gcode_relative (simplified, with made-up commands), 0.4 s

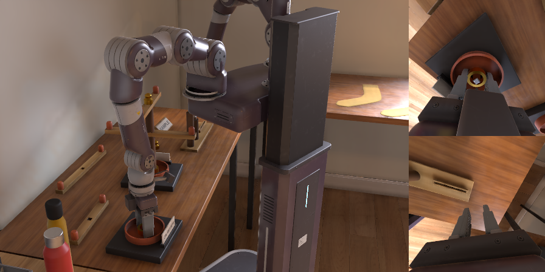R 448 -230 103, 0 0 -100, 85 -52 1, 30. L 10 476 40, 1 -1 -100, 96 -29 1, 41. Base. Camera -903 1137 856, 64 -63 -43, -70 -71 -1

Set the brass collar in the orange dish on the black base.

T2 G91 G1 X0.4 Y-0.1 Z-1.0 A0.0 B0.0 C0.0 S51.8
